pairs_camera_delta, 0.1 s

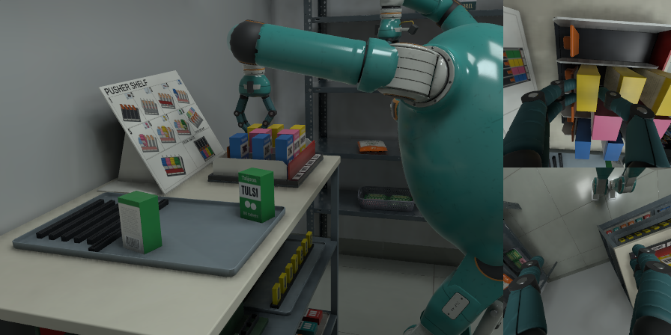R 405 -287 1546, 4 96 27, -64 24 -73, 126, tips 0 -75 146, 12 74 147, -12 74 147. L 11 -114 1472, 3 96 28, 94 7 -33, 27, tips 0 23 145, 12 -22 146, -12 -22 146. Base. Camera 400, -4 -96 -27

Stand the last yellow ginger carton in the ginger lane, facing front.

R: position x=+0 y=+0 z=+0 | L: position x=+0 y=-2 z=-1 rotation rx=-0.2 ry=+0.0 rz=+0.0 grip=+5 thumb thumb_x=+0 thumb_y=+3 thumb_z=+0 index index_x=+0 index_y=-3 index_z=+0 middle middle_x=+0 middle_y=-3 middle_z=+0 | base forward=+0 left=+0 turn_left=+0.0
